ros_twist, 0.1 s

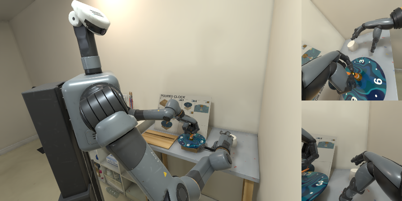R 626 1 77, 29 75 -60, 79 16 59, 96, tips 17 -13 122, 29 104 124, 6 107 125, -18 107 121. L 523 116 96, 0 -1 -100, -99 13 0, 0, tips 17 -33 108, 25 -56 109, 6 -44 68, -13 -42 61. Base. Camera 105 -595 592, 24 92 -30, 95 -28 -11

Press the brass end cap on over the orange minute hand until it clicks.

right_twist: {linear: {x: 0.000, y: 0.000, z: 0.000}, angular: {x: 0.00, y: 0.00, z: 0.00}}
right_gripper: {position: 0.096}
right_thumb: {thumb_x: 0.000, thumb_y: 0.000, thumb_z: 0.000}
right_index: {index_x: 0.000, index_y: 0.000, index_z: 0.000}
right_middle: {middle_x: 0.000, middle_y: 0.000, middle_z: 0.000}
right_ring: {ring_x: 0.000, ring_y: 0.000, ring_z: 0.000}
left_twist: {linear: {x: 0.003, y: -0.002, z: -0.031}, angular: {x: 0.05, y: 0.53, z: 0.00}}
left_gripper: {position: 0.000}
left_thumb: {thumb_x: 0.000, thumb_y: 0.000, thumb_z: 0.000}
left_index: {index_x: 0.000, index_y: 0.000, index_z: 0.000}
left_middle: {middle_x: 0.000, middle_y: 0.000, middle_z: 0.000}
left_ring: {ring_x: 0.000, ring_y: 0.000, ring_z: 0.000}
cmd_vel: {linear: {x: 0.000, y: 0.000}, angular: {z: 0.00}}
